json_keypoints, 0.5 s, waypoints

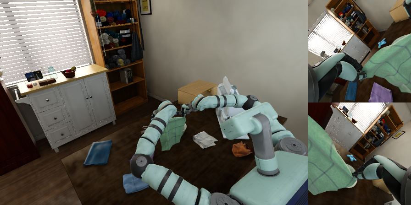R 682 -82 238, 22 4 -97, 97 -15 21, 0, tips 14 34 106, 18 42 106, 3 41 107. L 683 120 275, 21 1 -98, -98 6 -21, 0, tips 15 -33 104, 17 -45 104, 4 -43 102. Base. Camera -24 540 845, 76 -44 -47, -54 -84 -8
{"right": {"points": [655.5, -86.4, 355.2, 672.3, -80.3, 236.1, 691.6, -83.3, 240.4], "thumb": [13.7, 34.4, 106.0], "index": [18.4, 42.5, 105.6], "middle": [3.1, 41.4, 106.9]}, "left": {"points": [657.5, 119.0, 392.3, 673.4, 120.6, 272.9, 693.0, 119.4, 277.2], "thumb": [14.8, -32.9, 104.2], "index": [17.4, -44.8, 104.3], "middle": [3.5, -42.6, 102.5]}, "base": [0.0, 0.0, 0.000]}

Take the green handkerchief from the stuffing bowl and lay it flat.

{"right": {"points": [680.6, -81.8, 322.0, 691.8, -82.2, 202.2, 710.8, -87.3, 205.6], "thumb": [14.3, 52.1, 100.4], "index": [16.6, 31.8, 101.7], "middle": [3.9, 35.2, 103.7]}, "left": {"points": [678.1, 120.8, 357.2, 688.2, 120.0, 237.2, 707.9, 118.9, 240.5], "thumb": [14.1, -35.8, 103.3], "index": [18.0, -42.0, 103.3], "middle": [3.5, -42.7, 102.8]}, "base": [0.2, 0.1, 0.000]}
